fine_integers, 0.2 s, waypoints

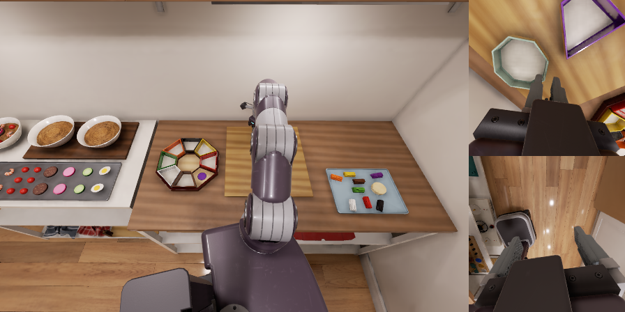R 381 -444 253, 0 0 -100, 0 -100 0, 94. L 204 689 83, 0 1 -100, -84 -54 0, 18. Base. Head 78 56. Camera -43 71 844, 12 55 -83, 98 -21 0
38111,-44428,25266,31410,3,-36,9400,20386,68913,8305,-27521,15018,90,1817,0,0,0,13616,9771

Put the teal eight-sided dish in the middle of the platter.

38081,-44424,25277,31419,2,-16,9400,21374,68904,7676,-27498,15011,-1,1817,0,-5,-2,13593,9770
